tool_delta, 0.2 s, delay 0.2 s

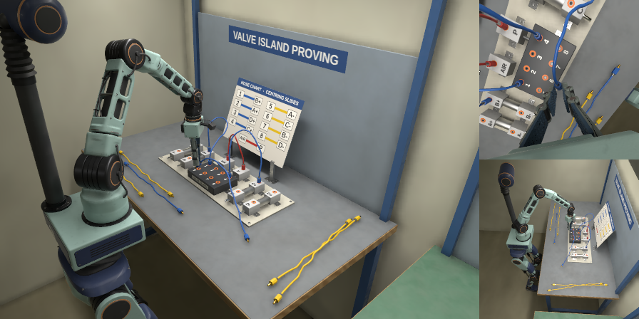R -168 766 1387, 3 100 0, -14 0 -99, 16. Base. Camera 899, 1 48 88, 100 -2 0

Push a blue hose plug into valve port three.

R522489497503524477485 B500500500
